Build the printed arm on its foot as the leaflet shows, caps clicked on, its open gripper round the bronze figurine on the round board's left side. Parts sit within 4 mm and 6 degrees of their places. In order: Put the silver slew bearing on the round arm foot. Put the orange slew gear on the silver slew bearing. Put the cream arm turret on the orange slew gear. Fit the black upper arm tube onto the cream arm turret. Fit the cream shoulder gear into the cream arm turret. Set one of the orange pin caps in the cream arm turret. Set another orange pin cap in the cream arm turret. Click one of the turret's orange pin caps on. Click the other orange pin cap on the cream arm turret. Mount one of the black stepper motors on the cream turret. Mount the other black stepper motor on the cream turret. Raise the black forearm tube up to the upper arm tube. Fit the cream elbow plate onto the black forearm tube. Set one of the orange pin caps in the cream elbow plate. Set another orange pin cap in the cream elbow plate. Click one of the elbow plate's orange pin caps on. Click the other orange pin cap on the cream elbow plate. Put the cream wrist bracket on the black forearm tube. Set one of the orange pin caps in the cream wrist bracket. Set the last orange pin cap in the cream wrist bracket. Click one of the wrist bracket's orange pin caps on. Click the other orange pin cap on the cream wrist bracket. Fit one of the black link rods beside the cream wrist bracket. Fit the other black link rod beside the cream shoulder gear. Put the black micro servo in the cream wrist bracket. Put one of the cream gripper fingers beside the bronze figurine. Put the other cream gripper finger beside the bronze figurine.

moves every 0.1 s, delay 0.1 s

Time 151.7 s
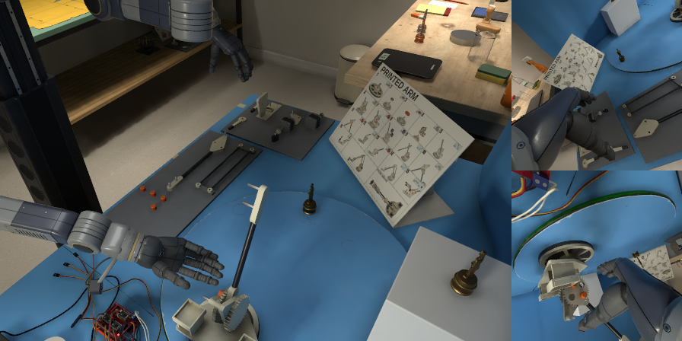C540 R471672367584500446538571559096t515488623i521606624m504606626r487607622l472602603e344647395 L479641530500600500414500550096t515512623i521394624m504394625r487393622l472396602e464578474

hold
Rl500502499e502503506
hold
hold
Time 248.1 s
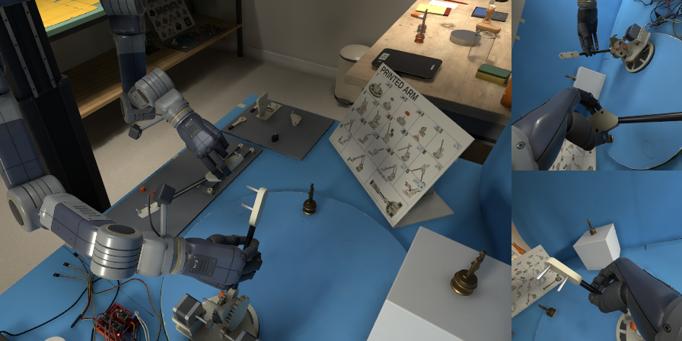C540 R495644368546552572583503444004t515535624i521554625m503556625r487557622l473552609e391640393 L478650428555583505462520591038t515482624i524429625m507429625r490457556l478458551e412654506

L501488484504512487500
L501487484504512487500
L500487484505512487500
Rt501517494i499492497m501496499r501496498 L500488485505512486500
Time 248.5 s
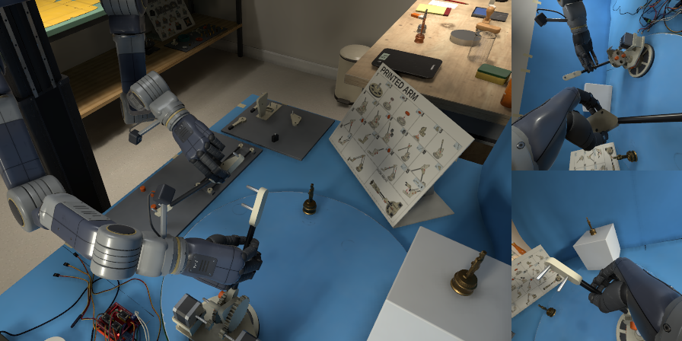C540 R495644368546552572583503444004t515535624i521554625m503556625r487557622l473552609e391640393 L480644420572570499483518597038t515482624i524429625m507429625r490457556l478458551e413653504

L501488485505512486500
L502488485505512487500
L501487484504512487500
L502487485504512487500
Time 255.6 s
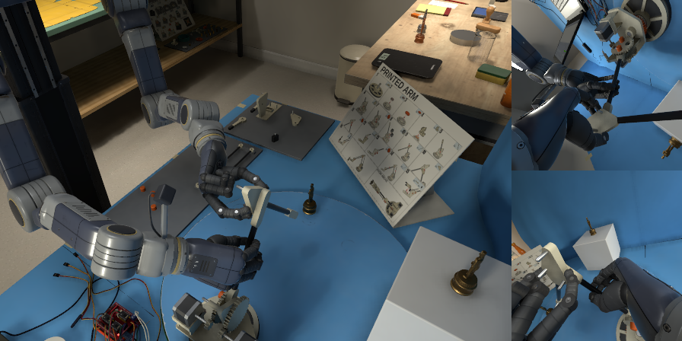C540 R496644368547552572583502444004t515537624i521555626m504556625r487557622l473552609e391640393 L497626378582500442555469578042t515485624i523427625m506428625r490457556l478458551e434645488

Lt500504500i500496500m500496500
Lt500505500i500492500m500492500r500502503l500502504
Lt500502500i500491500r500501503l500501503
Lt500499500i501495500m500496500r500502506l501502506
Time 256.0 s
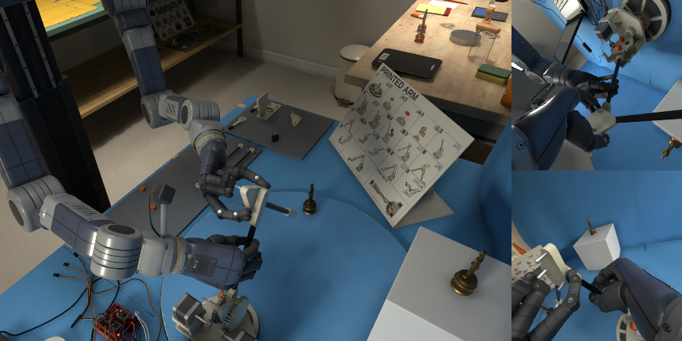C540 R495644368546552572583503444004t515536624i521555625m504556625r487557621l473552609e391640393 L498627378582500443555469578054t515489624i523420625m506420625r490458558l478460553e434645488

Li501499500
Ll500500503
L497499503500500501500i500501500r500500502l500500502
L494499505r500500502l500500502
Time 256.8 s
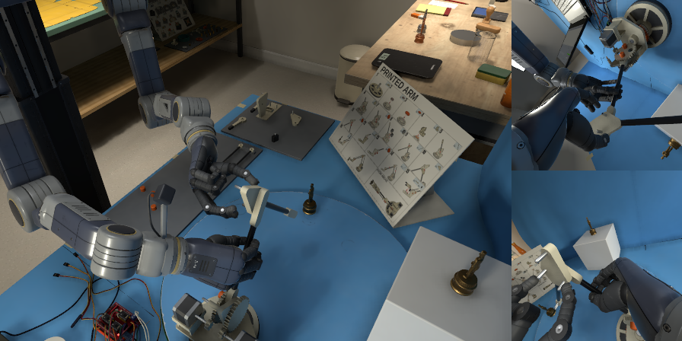C540 R495644368546552572583503444004t515536624i521555625m504556625r487557621l473552609e391640393 L490627384582501442555470578053t515487624i524419625m506419625r490459565l479461559e430648493

L492499507
hold
hold
hold
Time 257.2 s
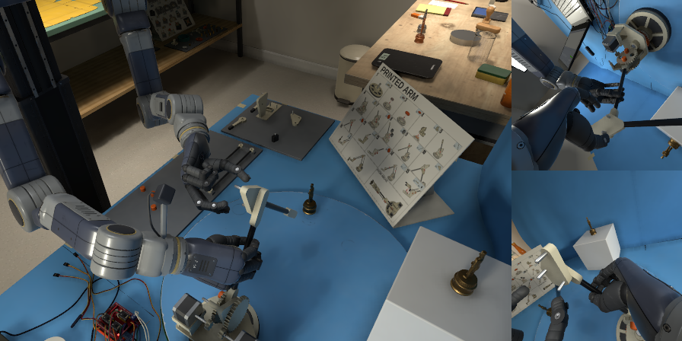C540 R495644368546552572583503444004t515536624i521555625m504556625r487557621l473552609e391640393 L489627384582501442555470578053t515487624i524419625m506419625r490459566l479461560e429649494

hold
Li500499501m500501500
Lt500506501i498493502m499510497
Lt500515501i495484501m498529479
Lt500521499i494480499m499535460
Lt500519498i493483497m501523460
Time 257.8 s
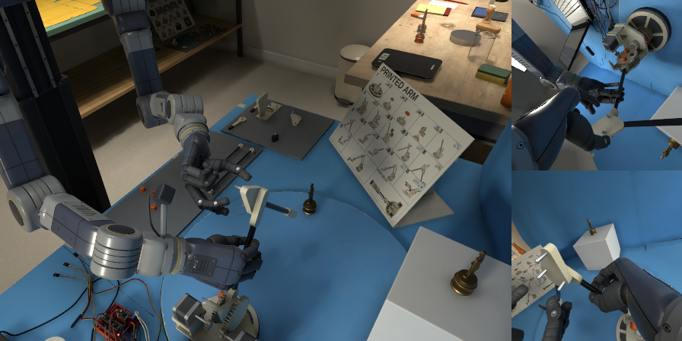C540 R495644368546552572583503444004t515536624i521555625m504556625r487557621l473552609e391640393 L489627384582501443555470578058t515497626i521407627m504440613r490459566l479461560e429649494

Lm501509473
Lm501502486
hold
hold
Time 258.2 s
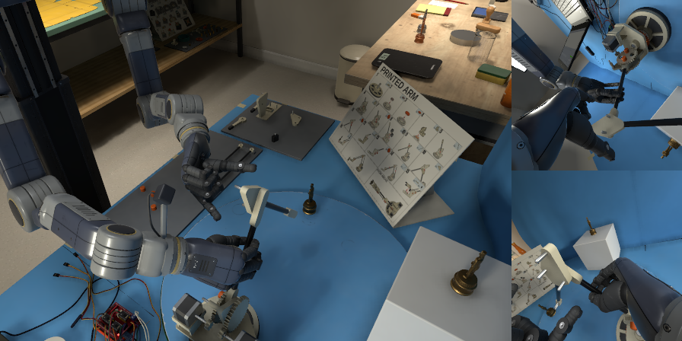C540 R495644368546552572583503444004t515536624i521555625m504556625r487557621l473552609e391640393 L489627384582501443555470578071t515512623i515396624m506457576r490459566l479461560e429649494

hold
hold
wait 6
L500501506499499501500t500496501i500502500
L502503512498497503500t500485501i500510501
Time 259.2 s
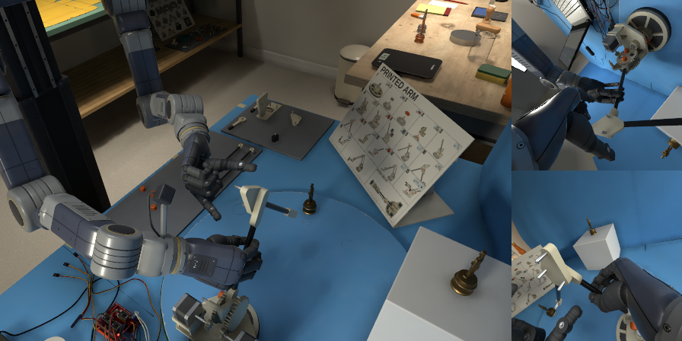C540 R495644368546552572583503444004t515536624i521555625m504556625r487557621l473552609e391640393 L489627385582501443555470578071t515512623i515396624m506457575r490459566l479461560e429649495

L504505520496494505500t500484499i500512501
L505508526494492507500t500486496i500510500
L507511533493490508500t500489489i500510491
L509512538492488509500t501489484i500511485
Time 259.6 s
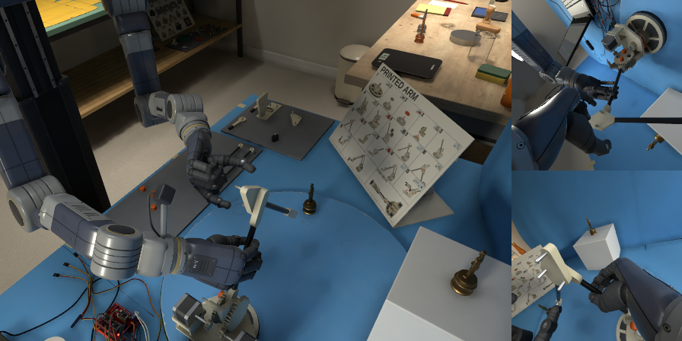C540 R495644368546552572583503444004t515536624i521555625m504556625r487557621l473552609e391640393 L491630394587505451549480585046t515494621i515410625m506457575r490459566l479461560e424653502

L510513540492487510500t500495491i501511483
L510513540492487511500t500495492i500502492
L510513540492487510500t500499499i500500499
L510513540492487510500t500493498i500504501m500500498r500500499l500500499
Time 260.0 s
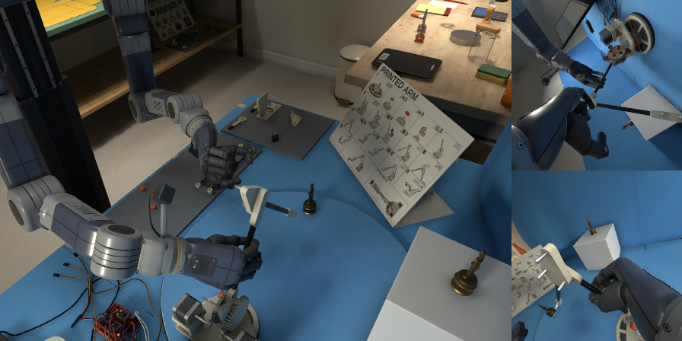C540 R495644368546552572583503444004t515536624i521555625m504556625r487557621l473552609e391640393 L496636412593514467533498594031t516485608i516421609m506457575r490459566l479461560e417655513

L511513540492487510500t500499499i500502498m500500499r500501501l500501500
L511512540492487510500t500494499i501506498m500500498r500500499l500500499
L511512540492487510500t501489498i502511496m500500497r500500497l500500497
L511513540492487511500t500502500i500499499m500500501r500500501l500500501
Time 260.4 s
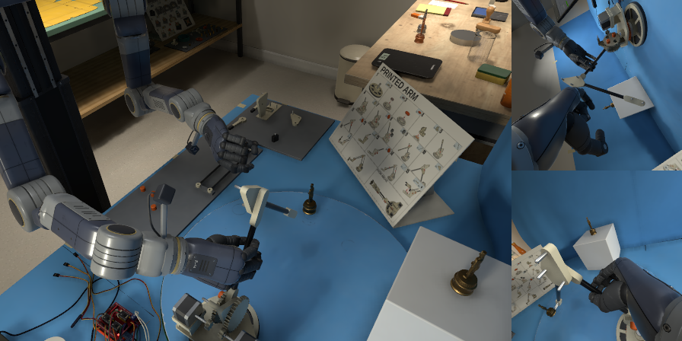C540 R495644368546552572583503444004t515536624i521555625m504556625r487557621l473552609e391640392 L501643430595526483514513598025t516481607i516425608m506457573r490460565l479461559e412656523

L511513540491487511500t500505500r500500502l500500501
L511513540491487510500r500500502
L511512540492487510500
L511513540492487511500i500499500
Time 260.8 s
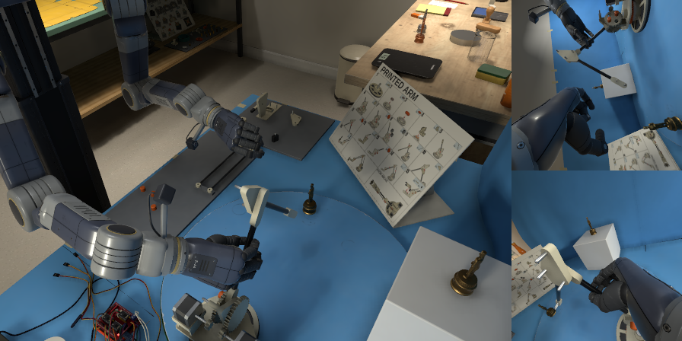C540 R495644368546552572583503444004t515536624i521555625m504556625r487557621l473552609e391640392 L507649448592540497492526596028t516483607i516423608m506457574r490460566l478461559e408655531

L511513540492487511500
L511512540492487510500e495498510
L512512541492487510500
L512512540492487510500
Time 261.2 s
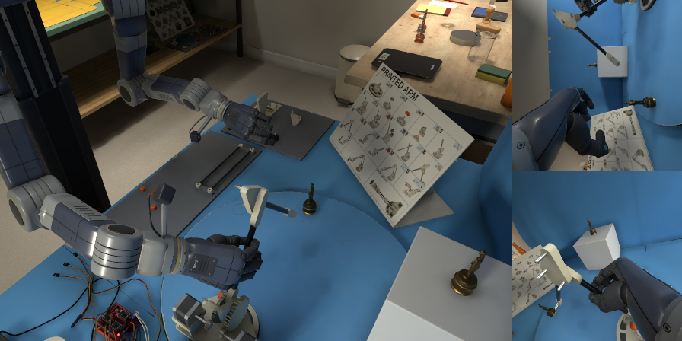C540 R495644368546552572583503444004t515536624i521555625m504556625r487557621l473552609e391640392 L512656468582557510465535587028t516483607i516423608m506457574r490460566l478461559e405654536

L512512541492487510500
L511513541493487510500
L511513540492487510500
L512513541492487511500
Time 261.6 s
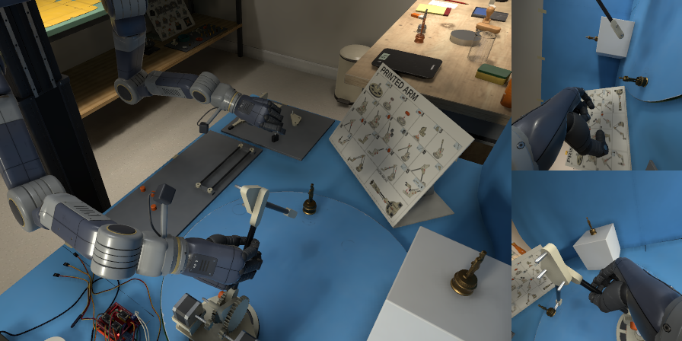C540 R495644368546552572583503444004t515536624i521555625m504556625r487557621l473552609e391640392 L517662484571569516446537575028t516483607i516423608m506457574r490460566l478461559e403653536

L512512541492488511500
L512513541492488510500
L513513541492487510500
L512512541492487510500
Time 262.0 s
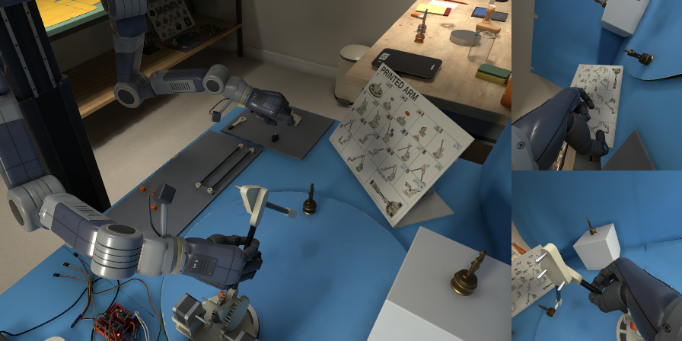C540 R495644368546552572583503444004t515536624i521555625m504556625r487557621l473552609e391640392 L522669503555582519427535558028t516483607i516423608m506457574r490460566l478461559e404655529

L512512541492487510500
L512513542493487510500
L512513542493488510500
L512513542492488510500
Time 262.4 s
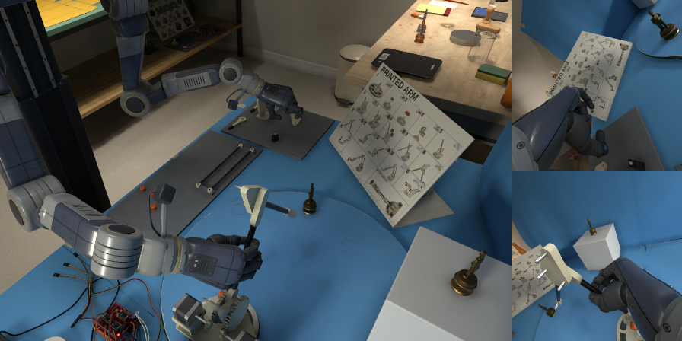C540 R495644368546552572583503444004t515536624i521555625m504556625r487557621l473552609e391640392 L527675521537591518412528538028t516483607i516423608m506457574r490460566l478461559e414656516

L513513542492487510500
L513513542492487511500e550488473
L512513543492487511500e553485481
L512513542493487510500e551483492
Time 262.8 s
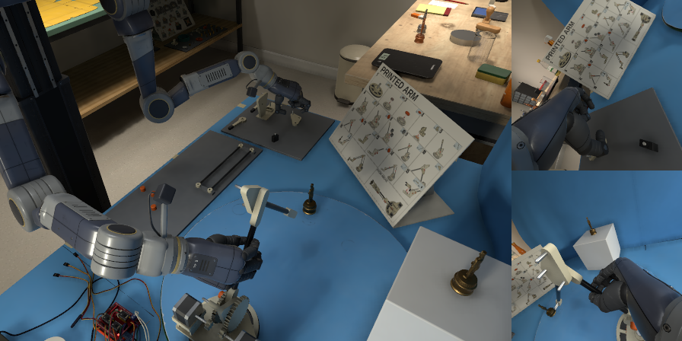C540 R496644368546552572583503444004t515536624i521555625m504556625r487557621l473552609e391640393 L533682541516598509402515515028t516483607i516423608m506457574r490460566l478461559e435651505

R499499501 L511515540494488509500e546482501
L509515536494489508500
L507515528495492506500
L505514519497494504500
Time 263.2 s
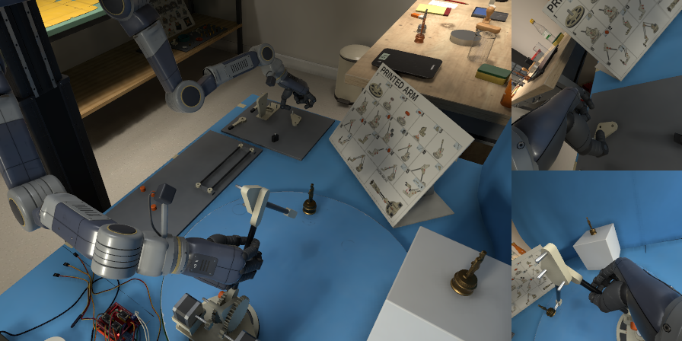C540 R496644368546552572583503444004t515536624i521555625m504556625r487557621l473552609e391640393 L537689555504600502400504499028t516483607i516423608m506457574r490460566l478461559e453644508

L502511510499496503500
L500508504
hold
hold
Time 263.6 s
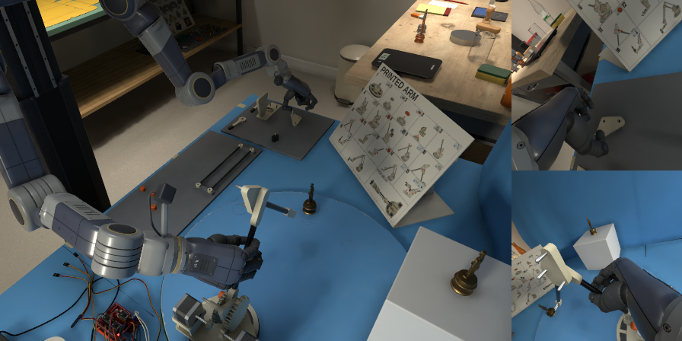C540 R496644368546552572583503444004t515536624i521555625m504556625r487557621l473552609e391640393 L538694559500600500400500495028t516483607i516423608m506457574r490460566l478461559e455643509

hold
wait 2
L499499499
hold
hold
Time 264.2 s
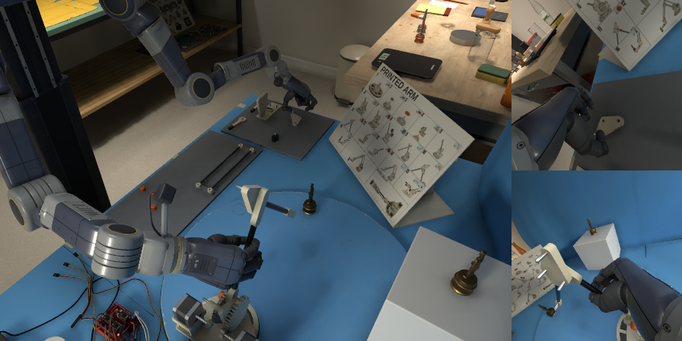C540 R496644368546552572583503444004t515536624i521555625m504556625r487557621l473552609e391640393 L538694559500600500400500495028t516483607i516423608m506457574r490460566l478461559e455643509

hold
L498503500
L497508500
Rm500496499r501495497 L497513501
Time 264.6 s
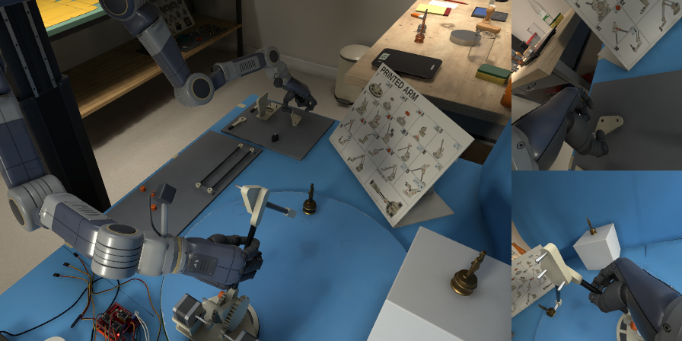C540 R496644368546552572583503444004t515536624i521555625m504556625r487557621l473552609e391640393 L538695558500600500400500495028t516483607i516423608m506457574r490460566l478461559e454643509

L497515501
L497514500
L497512500
Rm501496498r500496498 L498508500
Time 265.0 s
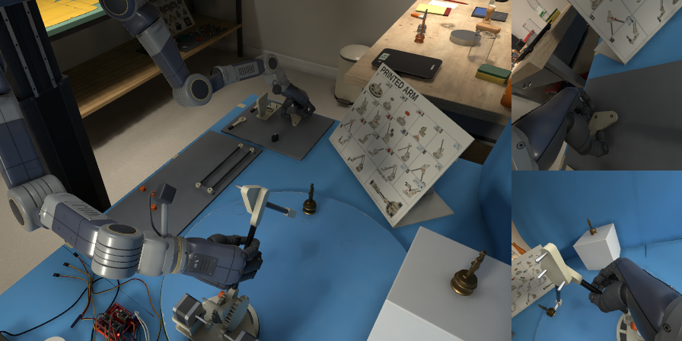C540 R496644368546552572583503444004t515536624i521555625m504556625r488557621l473552609e391640393 L537702559500600500400500495028t516483607i516423608m506457574r490460566l478461559e453644510

L499505500
hold
hold
hold
